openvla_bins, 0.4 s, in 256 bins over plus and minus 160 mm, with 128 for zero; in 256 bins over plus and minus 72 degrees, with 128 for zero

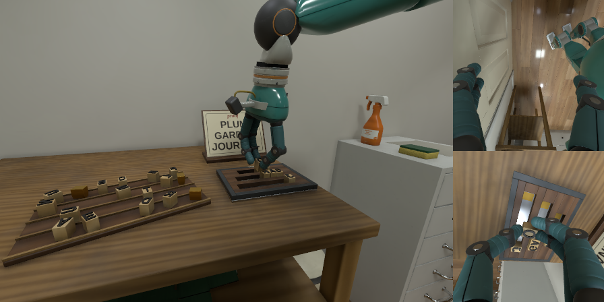R 67 17 401, -5 90 44, -55 -39 74, 14, tips 0 -16 145, 12 12 145, -12 17 147. L -301 3 -284, -1 96 28, 96 -7 26, 126, tips 0 75 145, 12 -74 147, -12 -74 147. Base. Head -46 16. Camera 200, 0 -96 -27

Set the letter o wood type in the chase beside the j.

161 141 139 129 129 129 1 128 128 128 128 128 128 128 128 128 128 128 128 128 128 128 255 128 128 128 128 128 128 128 128 128 128 128 128 128 128
